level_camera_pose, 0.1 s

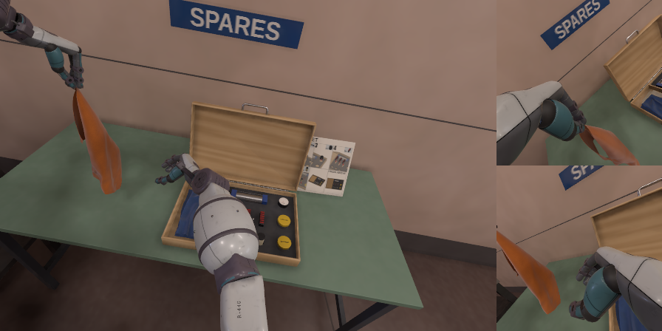R -220 621 599, -82 57 9, 11 0 99, 49, tips 21 24 153, 30 93 154, 6 93 154. L -508 381 728, -1 100 0, -36 0 -93, 0, tips 21 -54 152, 31 -66 156, 7 -52 149. Base. Camera 928, 9 67 74, 99 -13 0
R445655400418557509511500599049t500500500i500500500m500500500 L373595432499600500464500407000t500500500i500500500m500500500 B500500500

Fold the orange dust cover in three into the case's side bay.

Rm500499500 L373595432499600500463500407001t506466482i496532485m500503498
